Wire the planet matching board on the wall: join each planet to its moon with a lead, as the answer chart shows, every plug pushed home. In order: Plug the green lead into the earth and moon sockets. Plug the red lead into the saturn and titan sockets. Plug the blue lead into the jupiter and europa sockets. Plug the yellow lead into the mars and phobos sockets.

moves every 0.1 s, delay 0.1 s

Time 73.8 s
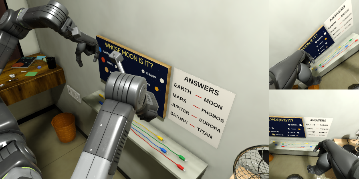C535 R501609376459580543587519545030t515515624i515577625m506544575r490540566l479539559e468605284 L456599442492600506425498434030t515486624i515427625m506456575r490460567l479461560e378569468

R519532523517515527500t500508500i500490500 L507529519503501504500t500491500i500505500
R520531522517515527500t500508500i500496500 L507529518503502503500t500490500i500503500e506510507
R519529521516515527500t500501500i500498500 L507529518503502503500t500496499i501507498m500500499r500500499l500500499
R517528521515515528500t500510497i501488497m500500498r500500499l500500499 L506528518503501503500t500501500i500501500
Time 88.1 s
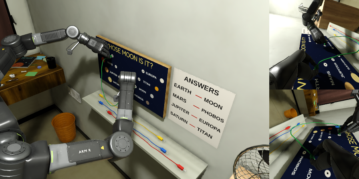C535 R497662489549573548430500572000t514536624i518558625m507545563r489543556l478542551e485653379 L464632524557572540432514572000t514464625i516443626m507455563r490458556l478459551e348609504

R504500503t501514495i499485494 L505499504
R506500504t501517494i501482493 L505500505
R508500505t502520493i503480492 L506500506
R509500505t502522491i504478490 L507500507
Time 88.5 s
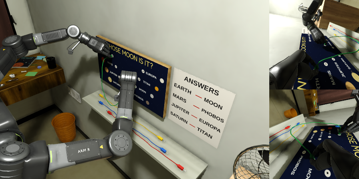C535 R498662490548573548430500571001t515536624i516558625m507545562r489543556l478542551e485652380 L464631525557572540432514572000t514464625i516443625m507455562r490457556l478459551e350609504

R509501506t502524490i504476489 L508501508
R508501505i502475488 L507501507
hold
hold
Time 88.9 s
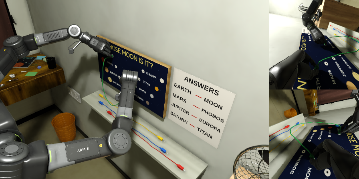C535 R499662491548573548430500571000t516537624i517558625m507545562r489543556l478542551e484652382 L465631526557572540432514572000t515464625i516443625m507455562r490457556l478459551e352610504

Lt501471487
hold
hold
R506501502t500519492i503480491 L503501504t501477491i504522491
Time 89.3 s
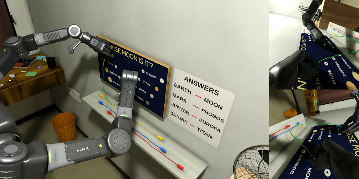C535 R499662491548573548430500571000t516537624i516558625m507545562r489543556l478542551e484652382 L465631526557572540432514572000t515464625i516443625m507455562r490457556l478459551e352610504

R504501500t500508498i501492498 L501501501t500491497i501509497
R504500500t500499500i501500500 Lt500501500i499500500
Ri500501500 Lt501501500i500499500
Rt500498500i500501500 L501500501t501502500i500499500
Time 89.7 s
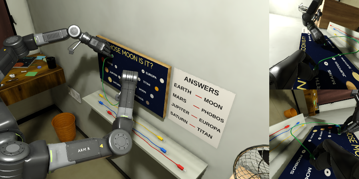C535 R499662491548573548430500571002t516535624i516560625m507545562r489543556l478542551e485652381 L465632526557572540432514572003t515466625i516441626m507455562r490457556l478459551e351610504

R500499497t500498500i500501500 L498499498t500502500i500499499
R492497488t500496500i500503499 L490497489t500505500i499496499m500500501r500500501l500500501e488493500
R487497478500501500500 L482494480t500505500i499494499m500501505r500501502l500500503
R487499466500506500500 L475493472500497500500m500501504r500502506l500501503
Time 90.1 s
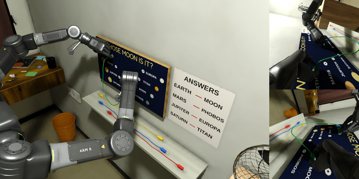C535 R499662489549573548430500572007t516532624i516564625m507545562r489543556l478542551e485653380 L464632525557572540432514572008t515469625i515438625m507455563r490458557l478459551e349609504

R493504459500512500500 L473496468500493501500i500498500m499501507r500501504l501502505
R501508457501515500500t500499500m500500501r500500501 L475503467500488501500m499500505l501501503
R508511459501516500500t500498500m500499505r500500503l500499501 L478510469501485501500r500500502l500500503e476468487
R512511464501516500500i500499500m500498507r500499503l501498505 L484518474500484501500m500500502l500500502e486467486
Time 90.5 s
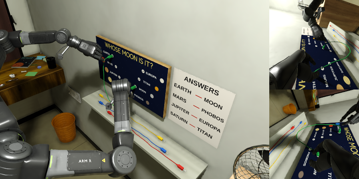C535 R497664473556573540443499582009t516531624i516565625m507545563r490542557l478542551e488658366 L453632513551572547424513563012t515472625i515434625m506457570r490459561l479460556e335602502

R513511468500515500500t499498501i499500501m500498508r500498507l500499504 L488523478500485502500m500500502r500500502e496478490
R514511470500514500500m500498504 L492528481499486502500m500500502r500500502l500500501e504497499
R517513469500516499500m500500502r500500503l500500502 L494533483500484501500m500500502r500500502l501500501e510511506
R520515466500518499500m499500502r500500502 L496536483500481501500r500500502
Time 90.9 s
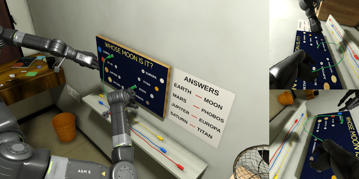C535 R503670459564572527462498593010t515529625i515565626m507542571r490540564l478540556e489663355 L447643504538573557412511546011t515472625i515434625m506457573r490459564l478460558e332594499

R522517465500519499500r500500502l501500502 L498538483501480500500
R524518464500519500500 L500539484501480500500m500499501r500501501l500501501
R525518466501518500500m500501501l500500502 L502540486501481500500
R525519467501518499500m500501501l500500501 L502541487500481501500e544516501
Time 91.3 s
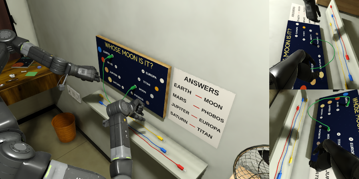C535 R513677444569572510488498599010t515528625i515565626m506542572r490541565l478540558e488667344 L446659499521572566402510520012t515472625i515434625m506457574r490460566l479461559e342602502

R525520468500519499500m500501501 L503542488500481501500e547517498
R526519469500519499500m500501501l501499501 L503541489501481501500e550520494
R527520470500519499500m500501501 L504542491501481501500e549526492
R528521470500519499500e497503494 L505541493501481501500e547527489
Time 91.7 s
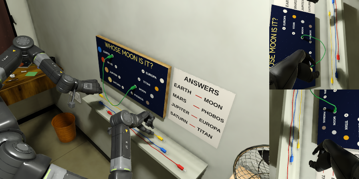C535 R524685430570571491515497599011t515528625i515565626m506543574r490541566l478539559e485671336 L447677494501572569401509493012t515472625i515434625m506456574r490460566l479461560e361610502

R528521471501519499500 L507542494501481501500e545530486
R528521472501519499500 L508542495501481502500e543533483
R529522473500518499500 L510542497501481502500e539535481
R530523475500518499500 L512541500500481501500e535535479
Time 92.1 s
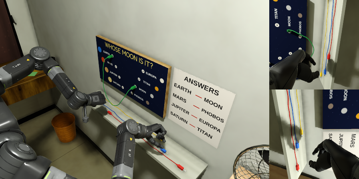C535 R536695417565571474541496591011t515528625i515565626m506544574r490540566l479539560e484673332 L450695492481572567406507466012t515472625i515434625m506456574r490460566l479461560e379622496

R530523476501519499500 L516539505500481501500e531535477
R529524479501518499500 L519533511501482501500e528532475
R527523483500517499500 L523524517501483500500e527526473
R524522489500514499500 L525513521501485500500
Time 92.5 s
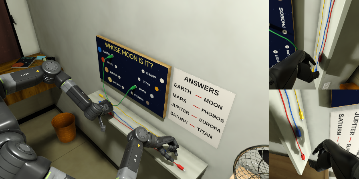C535 R549705407557571458563495577011t515528625i515565626m506544574r490540566l479539560e482676333 L456710495462571560419505442012t515472625i515434625m506456574r490460566l479461560e393636487

R518517497500509499500 L522504520500490500500
R512513503500505499500 L515500516500495500500
R505505504 L507498510
R501500502 L502498504500500499500
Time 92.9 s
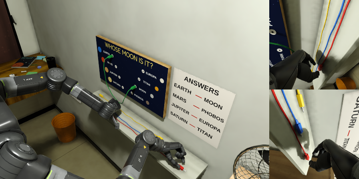C535 R556713406551570451572495569011t515528625i515565626m506544574r490540566l479539560e481677340 L464713502453570554427505431012t515472625i515434625m506456574r490460566l479461560e400643478

hold
hold
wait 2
L498498501
L498498501
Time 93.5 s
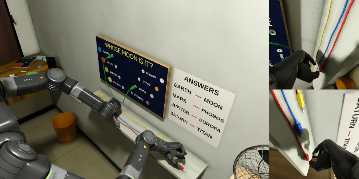C535 R556713406552570451572495569011t515528625i515565626m506544574r490540566l479539560e481678341 L465713502454570554427505432012t515472625i515434625m506456574r490460566l479461560e401643478

hold
hold
R495504500 L498505499
R492509500501500501500 L497511497
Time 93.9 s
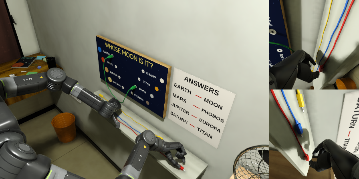C535 R556713406552570451572494569011t515528625i515565626m506544574r490540566l479539560e481678341 L465713502454570554427505432012t515472625i515434625m506456574r490460566l479461560e400643478

R493511500 L497513497
R497508500 L498509499
R498505500 L499505500
hold
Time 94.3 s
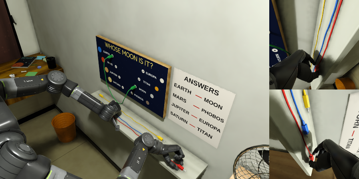C535 R554717406551571452572495569011t515528625i515565626m506544574r490540566l479539560e480679340 L464718502454570554427505432012t515472625i515434625m506456574r490460566l479461560e401646477

hold
Rt500504500i500496500 L498499500t501496500i500501501
Rt501507500i501494500 Lt501494500i500504501
Ri501494500 Lt501494500i500505500
Rt500506500i501494500 Lt501494500i501507500
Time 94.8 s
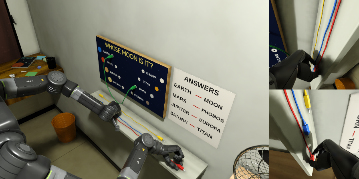C535 R554718406551571452572495569006t515532625i515562626m506544574r490540566l479539560e479679340 L464718501454570554427505432009t514469625i515435626m506456574r490460566l479461560e401646476

Rt500502499i500497499 Lt501495500i501507500
Rt501508497i501493497m500500499l500500499 Lt501494500i501507500
Rt501514495i502487495m500500497r500500497l500500497 Lt501493498i501507498
Rt502518493i503483493l501500497 Lt501485496i502515495m500500497r500500498l500499498
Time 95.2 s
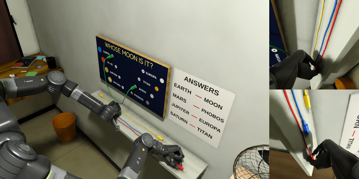C535 R554718406551571452572495569002t515534625i516559625m506544574r490540566l479539559e479679340 L464718501454570554427505432002t515465625i516441627m506456574r490460566l479461560e401646476

Rt502517494i503483494m500500497r500500497l501501497 Lt502482494i503518493r500500497l501500497
Rm500500497r500500497l501501498 Lt501488496i502512496m500500497r500500497l501499497
R498497500500499500500m500500497l501501498 L498498499m500500497r500500497l501499497
R495490502500497500500m500500497r500500497l500500498 L498491496500504499500m500500497r500500497
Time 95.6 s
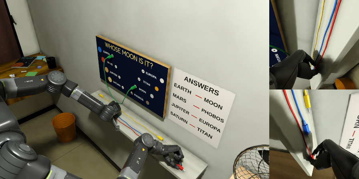C535 R554718406551571452572495569000t515536624i516558625m506544570r490540562l479540556e479679340 L464718502454570554427505432000t514464625i516441626m506456571r490460563l479461557e401646476

R491482505499495499500 L496483493500509499500m500500497r500500497l500500498
R485473509499491499500m500500497r500501497l500500498 L491479490500514499500m500500497r500500497l500500498e486477521
R479468513499487500500 L484482486500517499500
R475465517500484500500m500500497r500501498l500501498 L481485484500519499500t502486496i502514495m500500497r500499498l500499498e473487526
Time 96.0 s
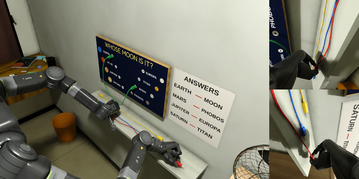C535 R551712408555570455567495574000t515536624i517558625m506544567r490540559l479540553e480678338 L463713499461571559420506440001t514464625i516442626m506456567r490460560l479460554e397641482

R473465520500482500500 L480486484500520499500t502484496i502516495m500500497e470492525
R472466522499481500500m500501498r500501498l500501499 L481485485500520499500t502483495i502517494r500499498l500499498
R472467523499481501500 L482483486500519499500t502481494i502519493m500499498r499499499
R472469524499482501500 L485481486499519499500t502479492i503521492r499499499l500499499
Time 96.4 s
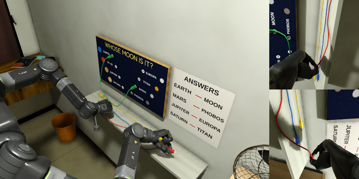C535 R541698416565570470546495588001t515536624i517558625m506544564r490542557l478541551e483674334 L456707493481571568407508465000t514464625i516442627m506456564r490459558l479459552e386635492

R472468524499482500500 L488478487499520499500i504522492r499499499
R472469525499482500500 L493477489500520499500r500498499
R472469525500482500500 L496476491500519499500t503481493i504520492e478478510
R472470526500482500500 L498475492500519499500t502486496i501515495e477477509
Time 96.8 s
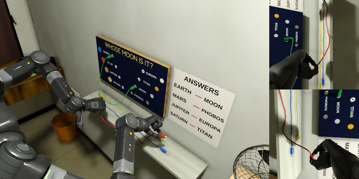C535 R530685427570570486522497598001t515536624i517558625m506545563r490542556l478541551e486670335 L453698487502571570401509493000t514463625i517442627m506455563r490458556l478458551e375628499

R473471527500481500500 L500474493500520499500t503488496i500513495e474477509
R474471527499481501500 L501475495499520499500t503488497i500513496e474480507
R474472528499482501500 L504475497499520498500t503487496e474481506
R474471529500482500500 L507476501500519498500t503485496i501515495
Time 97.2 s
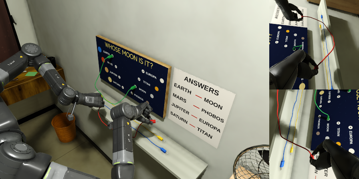C535 R519674439571570505495498600001t515536624i517558625m506545563r490542556l478541551e489666340 L454688484522571567403510521001t513464625i517442627m506455563r490457556l478458551e365618502

R475472529500482500500 L510478505500519499500t503483495i502518494
R475475529499482500500 L512485511499520499500t504481494i503519493
R476473530499481500500 L515487515499520499500t504479493i504521492
R477474531500481500500 L516492518500520499500t504478492i503523491
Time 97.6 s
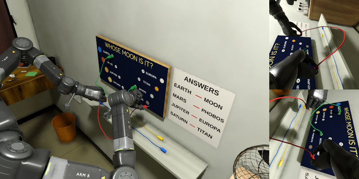C535 R509662452568570522470499595001t515536624i517558625m506545563r490542556l478541551e491660349 L459680486541571557413512547000t513464625i517442627m506455563r490457556l478458551e356612503

R478474532500482501500 L517494519500519498500
R480476533500482501500 L517496521499516498500
R484478534500483500500 L517497522499512499500
R490482532500485500500t503517494m500500499r500501500 L518497525500507500500
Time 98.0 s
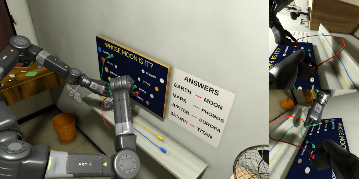C535 R500653466559571538446500584001t515536624i517558625m506545563r490542556l478541551e491653361 L466678494556570545428514568000t511463625i516442627m506455563r490457556l478458551e355610503

R496486528500487500500 L517497527t505481494i503520493
R502491521 L514498523t505486496i503515495
R505495515 L510499517t504488497i502514496
R504498507 L505499509
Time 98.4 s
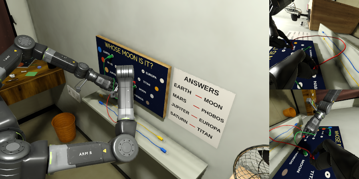C535 R498647479552571548432500573001t516536624i517558625m506545562r490543556l478541551e490648372 L474677504558570541433514572000t511464625i516442627m506455563r490457556l478458551e361609502

R502498501500500500500 Lt504487496
Lt504486496
hold
hold
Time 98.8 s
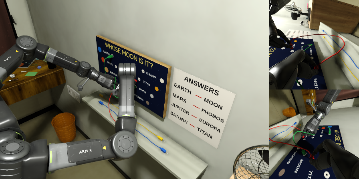C535 R499647481551571548432500573001t516536624i517558625m506545562r490543556l478541551e489647374 L475677507558570541432514572001t513464626i516442627m506455563r490457556l478458551e363609501

hold
R500500499 L500499499
R500500498 L500499498
hold
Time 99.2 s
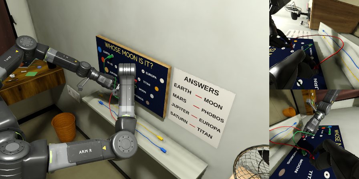C535 R499647481551571548432500573001t516536624i517558625m506545562r490543556l478541551e489647374 L475677507558570541432514572001t513464626i516442627m506455563r490457556l478458551e363609501

L500498498
hold
hold
hold
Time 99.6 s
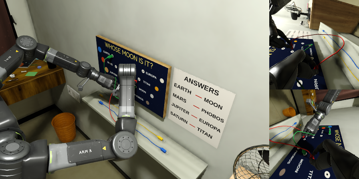C535 R499647481551571548432500573001t516536624i517558625m506545562r490543556l478541551e489647374 L475677506558570541432514572001t513464626i516442627m506455563r490457556l478458551e363609501

hold
hold
hold
hold
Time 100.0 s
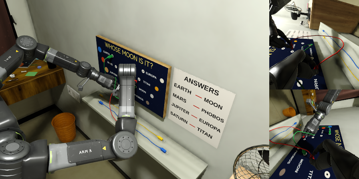C535 R499647481551571548432500573001t516536624i517558625m506545562r490543556l478541551e489647374 L475677506558570541432514572001t513464626i516442627m506455563r490457556l478458551e363609501

R499498500500499500500 L500499499499497501500
R500498501499498501500 L500498499497493503500
R501498502499498501500 L501497499496492504500
R502498502 L503498501
